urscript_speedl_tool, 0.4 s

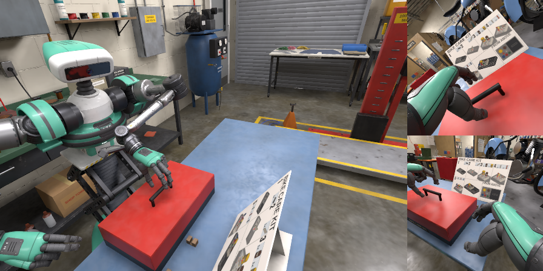R -400 517 365, 36 78 51, 92 -21 -33, 57, tips 15 11 124, 23 83 125, 7 83 126, -10 40 66, -21 39 60. L -182 505 564, 30 92 -25, -79 39 48, 70, tips 15 -4 125, 24 -90 126, 6 -90 126, -10 -40 66, -21 -39 59. Base. Camera 663, -3 49 87, 100 5 0

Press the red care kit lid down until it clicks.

speedl(in_tool([0.023, -0.009, -0.027, -0.18, -0.07, -0.05]), a=5) # right
rq_move(0) # right
set_thumb([0.002, -0.041, -0.002]) # right
set_index([0.000, 0.033, 0.000]) # right
set_middle([0.000, 0.041, 0.001]) # right
set_ring([0.000, 0.000, 0.000]) # right
set_little([0.000, 0.000, 0.000]) # right
speedl(in_tool([-0.060, -0.016, -0.104, 0.03, 0.07, 0.12]), a=5) # left
rq_move(0) # left
set_thumb([0.000, 0.020, -0.003]) # left
set_index([0.000, -0.024, -0.001]) # left
set_middle([0.000, -0.023, 0.000]) # left
set_ring([0.000, 0.000, 0.000]) # left
set_little([0.000, 0.000, 0.000]) # left
set_base([0.000, 0.000, 0.000])
